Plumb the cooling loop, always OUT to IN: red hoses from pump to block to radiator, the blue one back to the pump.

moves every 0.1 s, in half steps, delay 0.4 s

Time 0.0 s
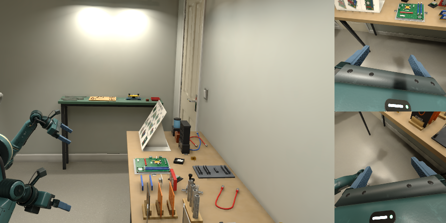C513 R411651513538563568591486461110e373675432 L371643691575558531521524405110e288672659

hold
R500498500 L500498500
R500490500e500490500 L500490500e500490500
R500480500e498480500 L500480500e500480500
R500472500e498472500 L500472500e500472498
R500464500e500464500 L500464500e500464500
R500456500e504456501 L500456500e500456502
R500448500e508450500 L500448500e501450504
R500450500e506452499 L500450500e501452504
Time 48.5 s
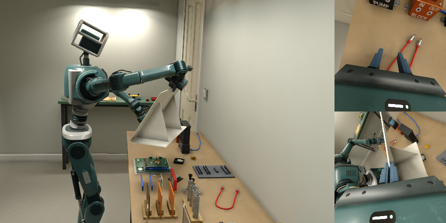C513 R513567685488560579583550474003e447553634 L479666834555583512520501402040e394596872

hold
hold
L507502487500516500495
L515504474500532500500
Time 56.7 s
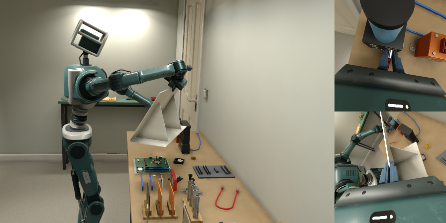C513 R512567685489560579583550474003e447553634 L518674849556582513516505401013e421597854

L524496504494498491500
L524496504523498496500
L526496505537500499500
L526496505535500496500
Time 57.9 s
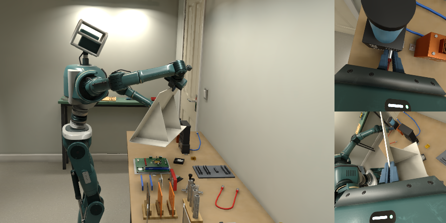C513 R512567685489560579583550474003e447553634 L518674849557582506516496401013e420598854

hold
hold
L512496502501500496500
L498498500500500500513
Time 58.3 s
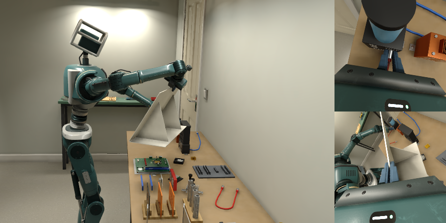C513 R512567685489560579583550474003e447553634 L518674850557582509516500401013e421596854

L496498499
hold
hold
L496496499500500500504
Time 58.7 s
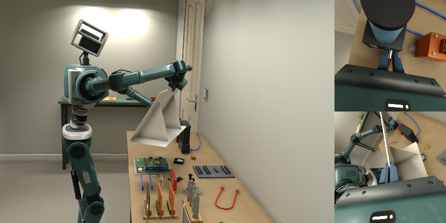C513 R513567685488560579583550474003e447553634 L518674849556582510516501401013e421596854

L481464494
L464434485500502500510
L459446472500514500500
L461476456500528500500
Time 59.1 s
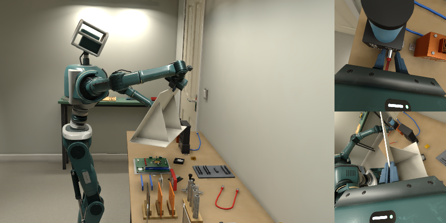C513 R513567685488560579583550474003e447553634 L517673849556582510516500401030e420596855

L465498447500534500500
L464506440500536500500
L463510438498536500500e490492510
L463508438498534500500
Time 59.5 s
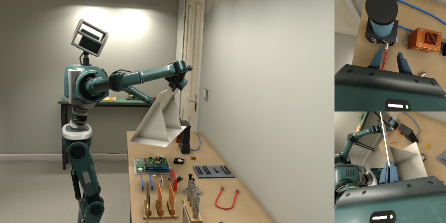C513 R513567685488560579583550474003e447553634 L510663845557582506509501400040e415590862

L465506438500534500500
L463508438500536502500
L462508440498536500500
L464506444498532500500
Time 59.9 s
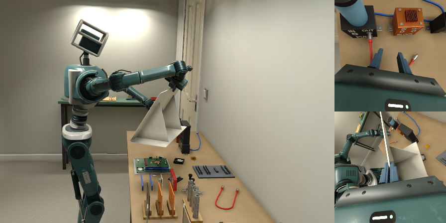C513 R513567685488560579583550474003e447553634 L503665832557582490482501402040e411589866

L476506465500520500500
hold
hold
L500498500
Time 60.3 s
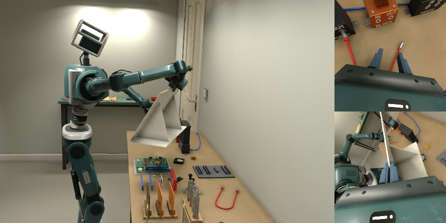C513 R513567685488560579583550474003e447553634 L495666818552582476457500410040e410588867

L503502496500502500488
L516520483500506500500
L529542467498512502500
L536552458498516502500
L536550460500514500500
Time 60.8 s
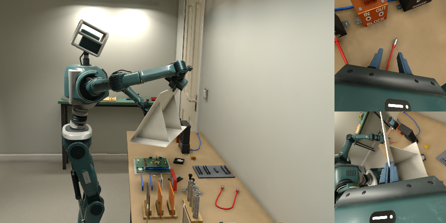C513 R513567685488560579583550474003e447553634 L493667815551582473452501412040e410588867

L526542472500510500500e530524459
L513532486
L505520497
hold
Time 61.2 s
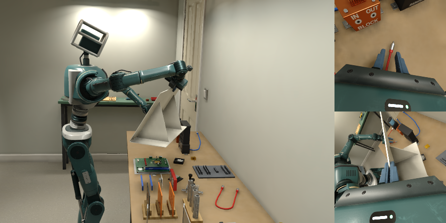C513 R513567685488560579583550474003e447553634 L498674809548582468445499416028e417593860

hold
L500504500500500500472
hold
hold
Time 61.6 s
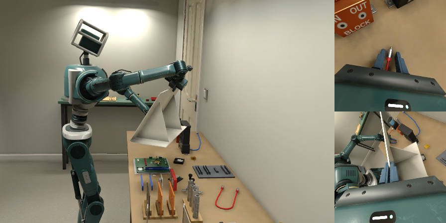C513 R513567685488560579583550474003e447553634 L502681805546582466442499419027e421597854

hold
hold
hold
L500492500500496502500
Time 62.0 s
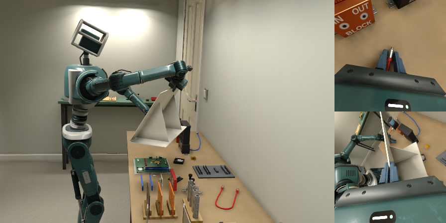C513 R513567685488560579583550474003e447553634 L503681806547582467442500419014e421597854

L507472507500488500500
L515462517500478500500
L516476521500468500500
L520488524500464500500
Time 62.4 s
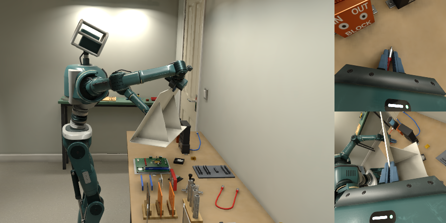C513 R513567685488560579583550474003e447553634 L502681806547582467442500419013e421597854

L522494524500462500500
L521496526502462500500
L521496528502462500500
L521496528500462500500
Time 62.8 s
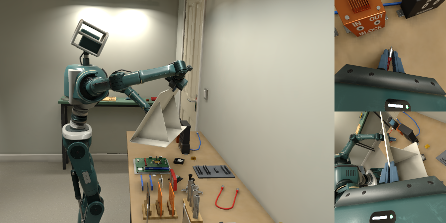C513 R513567685488560579583550474003e447553634 L505675809552582476458500409013e421593855

L519496526500462500500
L519496526500462500500
L518496526500462500500
L513498519502470500500
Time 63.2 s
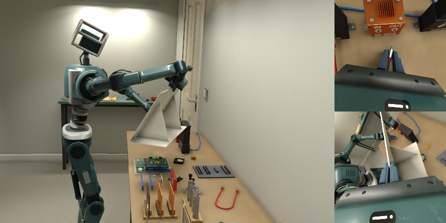C513 R513567685488560579583550474003e447553634 L510674815556582492485500401013e421596854

L506498509
hold
L500498500
hold
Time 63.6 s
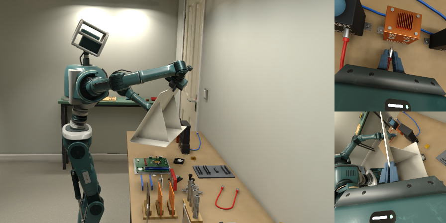C513 R513567685488560579583550474003e447553634 L514673821557582507513500401013e423599850

hold
L514500501e510494492
L526500501498502500500e517494483
L524498501
L518498501500500498500
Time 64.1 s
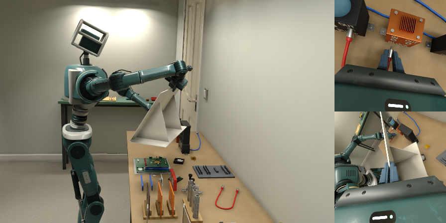C513 R513567685488560579583550474003e447553634 L514673821556582510516501401013e424599849

L514498503
L514500503500500498500
L518498501499500496500
L522498502503500494500
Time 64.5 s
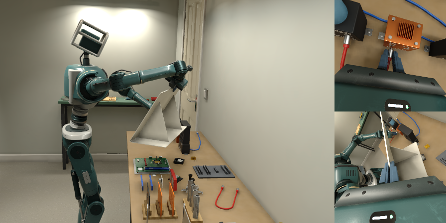C513 R513567685488560579583550474003e447553634 L519673821557582509515500401013e426598847

L524496504517500495500
L526496505525500497500
L526496505505502495500
L526496503477502492500
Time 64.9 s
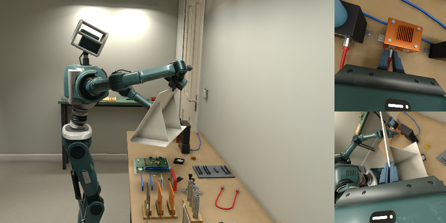C513 R512567685489560579583550474003e447553634 L520673822557582509516500401013e427598845

L524496502465500489500
L522496502467500490500
L522496502493500493500
L522496502523500496500
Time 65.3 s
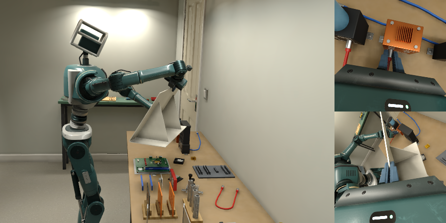C513 R512567685489560579583550474003e447553634 L521673822556581514516506401013e429598842

L522496502537500499500
L522496502533502500500
L524494502507502495500
L524494502479502492500
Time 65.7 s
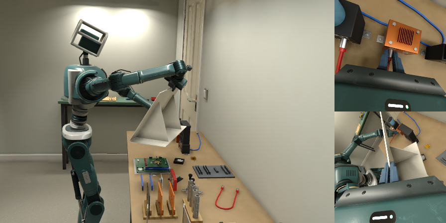C513 R512567685489560579583550474003e447553634 L521673822558581504516494401013e426600846

L524496502463500489500
L524494502466500487500e486502518
L524494502493500493500
L524494502519500497500
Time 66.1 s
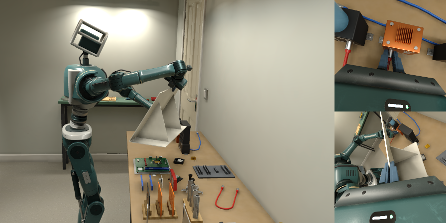C513 R512567685489560579583550474003e447553634 L522673822556581515516507401013e429599841

L526492503521500496500
hold
hold
L510496502501500496500
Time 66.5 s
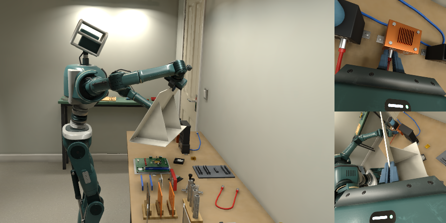C513 R512567685489560579583550474003e447553634 L522674822558582504516493401013e426599845

L498498500500500500513
L496498499
hold
hold
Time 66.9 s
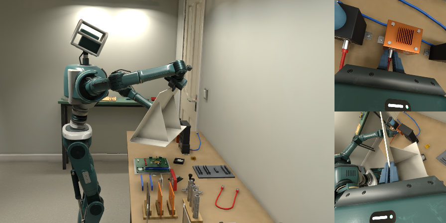C513 R512567685489560579583550474003e447553634 L522674822557582509516500401013e428599843

L496494501500500500504
L482460501
L467418502500498500500
L463400511500484498500
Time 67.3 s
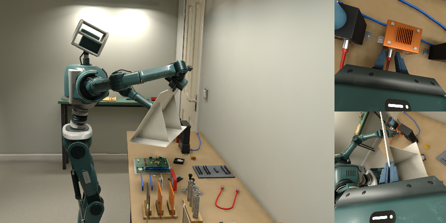C513 R513567685488560579583550474003e447553634 L521673822557582509516500401026e428598844

L469404523500470498500e487452536
L474406530502464500500
L473406534502462500500
L472408541500460498500
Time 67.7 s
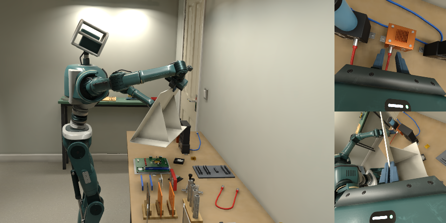C513 R513567685488560579583550474003e447553634 L516662822557582510518500402030e425594850

L471416547500460498510
L469428555500462500500
L468442559502462500500
L470452562502462500500
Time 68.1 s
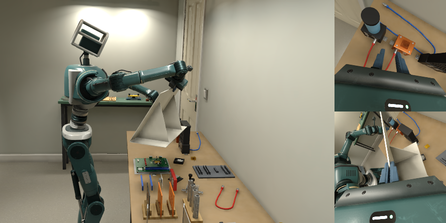C513 R513567685488560579583550474003e447553634 L510642828553581525543500410030e422584857

L470462563500462502500e487474514
L469470569500462502500
L468476573500462500500
L467480575500462500500
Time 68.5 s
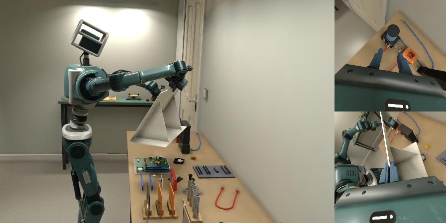C513 R513567685488560579583550474003e447553634 L503627840544580540567500426040e419578861

L467482579500462502500
L464484581502462502500
L465484579502462500500
L465484579500462500500
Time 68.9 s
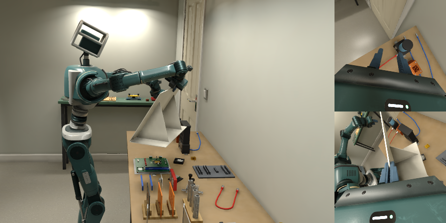C513 R513567685488560579583550474003e447554634 L496621855531581550585499448040e415574865

L468484571500466500500
L481490545500478500500
L493496515
hold
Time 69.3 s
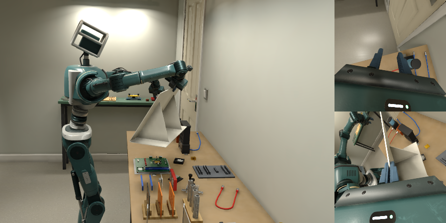C513 R513567685488560579583550474003e447554634 L489617873515581557597500474040e411573868

hold
hold
B501498498
B503494493
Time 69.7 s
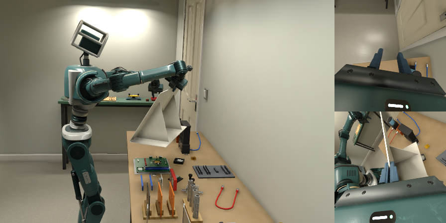C513 R513567685488560579583550474003e447554634 L485615881507581558599500487040e409572869

B504489488
B506484484
B507480480
B508477476
B509474473
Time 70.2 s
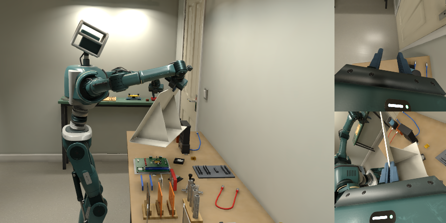C513 R513567684489560579582550473003e447554633 L487615879508581558599500486040e411572868

B511470469
B512467466
B512466464
B512464463
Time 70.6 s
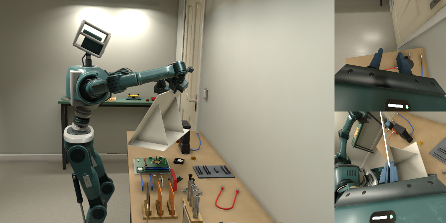C513 R514567668494560580581550468003e446554622 L500615865512581557598500480040e423572859

B513463462
B513462461
B513462460
B513463461
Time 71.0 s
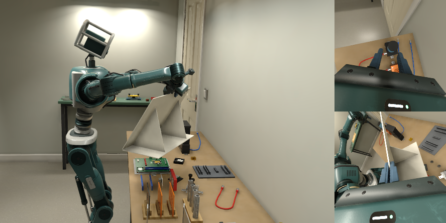C513 R515568642502560580577550460003e442554603 L520615839517581556596500471040e443572841

B513463462
B512465464
B511467466
B510470469
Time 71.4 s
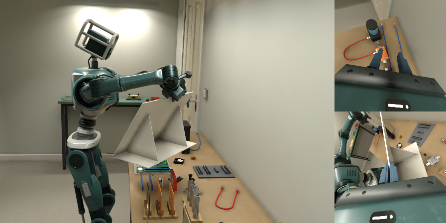C513 R512568612511560579572550452003e434554582 L540615807524581554591500460040e464572818

B510473472
B509477475
B507480479
B505484483
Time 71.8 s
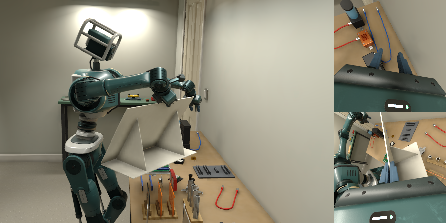C513 R505568584520560577566550444003e425554562 L555615775529581551586500450040e481572794

B504488488
B503493492
hold
B502498497
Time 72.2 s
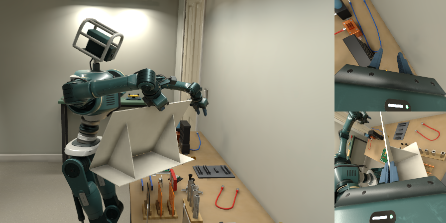C513 R499568565526560576561550439003e418554550 L564615752533581548582500443040e491572776

B504494494
B507488488
B510483482
B512479477
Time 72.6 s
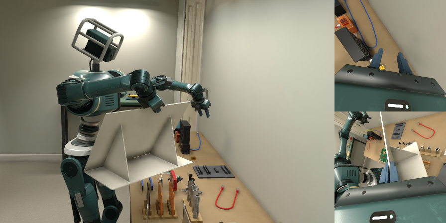C513 R497568559528560575560550437003e415554546 L566615743535581547581500441040e494572770

B514476473
B516472470
B518469467
B520466464
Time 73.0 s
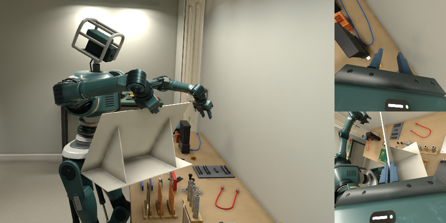C513 R494567551530560574558550435003e412554541 L570615734536581546579500438040e499572762

B521465462
B521463460
B521462459
B522461458
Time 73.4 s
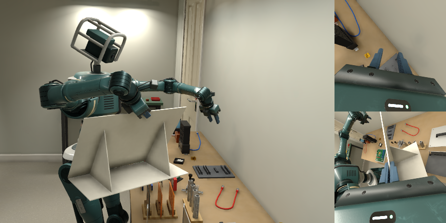C513 R487567531537560571552550430003e404554527 L578615705540581542573500432040e510572740

B522462459
B521463460
B520465462
B519467464
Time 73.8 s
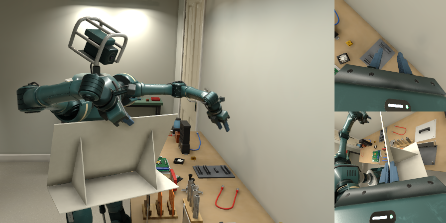C513 R474567504545560566543550425003e391554511 L586616666545581537564500423040e522572709

B517470467
B515474471
B513477475
B512481479
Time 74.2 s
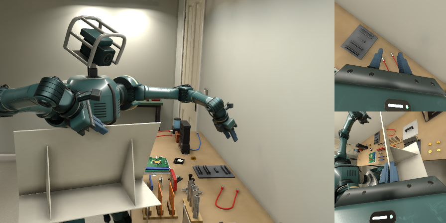C513 R457568478553560560533550420003e376554496 L588615626549581532554500416040e531572677

B509485483
B506489488
B503494494
hold
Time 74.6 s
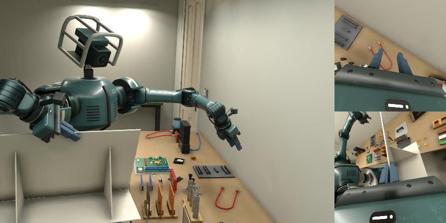C513 R443568461558560555526550417003e364554486 L587615596552581527546500411040e534572652

hold
hold
hold
hold
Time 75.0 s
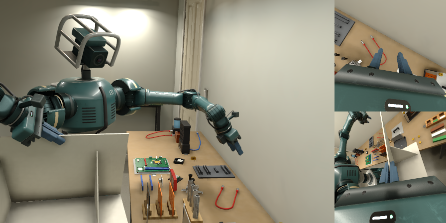C513 R436568454560560553523550417003e358554482 L585615583553581525543500410040e535572641

L497538495499500504500
L492578490497500507500
L490596488496500509500
L490592488497500507500
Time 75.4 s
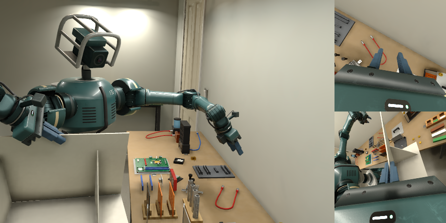C513 R437567455560560553523550417003e358554482 L586615584553581525543500410040e535572642

L490592490497502507500
L489592492495502507500
L493590495497500506500
L495592495
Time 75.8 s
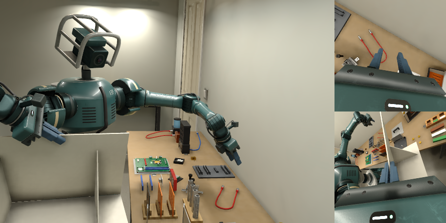C513 R437567455560560553523550417003e358554482 L584629582549584524543500410040e535578640

L495592495
L494586499
L496550499
L498516500
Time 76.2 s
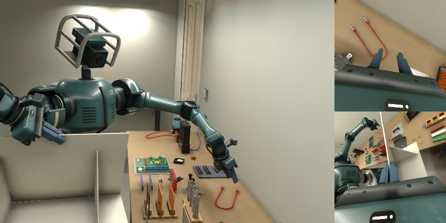C513 R437567455560560553523550417003e358554482 L583649580545587521543500409040e534586637

hold
hold
hold
hold
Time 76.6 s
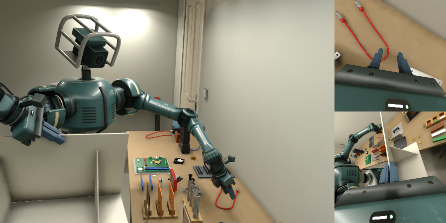C513 R437567455560560553523550417003e358554482 L582666580545587522543501409040e531594634

L502498502
hold
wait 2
L504526503500502500495
L507552505
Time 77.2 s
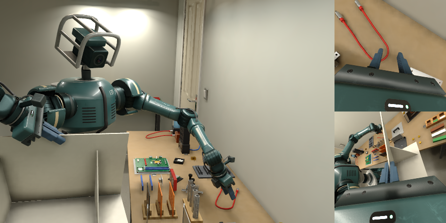C513 R437567455560560553523550417003e358554482 L582665580545587521542500409040e531594634

L509562508500502500500
L507558507498502500495
L503546505
L502530502
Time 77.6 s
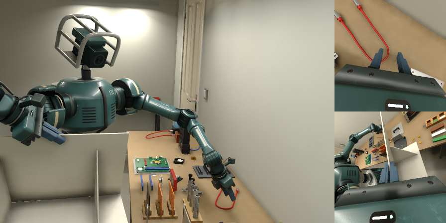C513 R437567455560560553523550417003e358554482 L582669580545587521542500409035e531595634

L500514500
L500504500
hold
L500504500500500500495
